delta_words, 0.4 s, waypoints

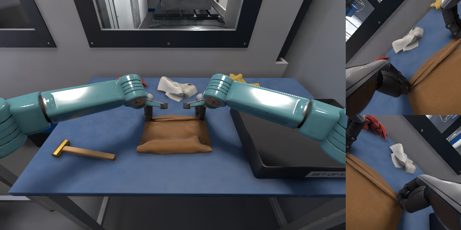R 109 441 462, 0 100 -1, 0 1 100, 0, tips 15 46 121, 25 51 124, 4 54 124. L -95 440 462, -1 100 0, 0 0 -100, 0, tips 15 -39 125, 22 -49 125, 5 -47 126. Base. Head 0 43. Camera 456, 0 68 73, 100 0 0

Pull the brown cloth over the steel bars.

R up 21 near 6 tipaway 2t503518490i495486493m501491496 L up 20 near 6 tipaway 2t504468485i496520490m500511493 B500500500 E500500
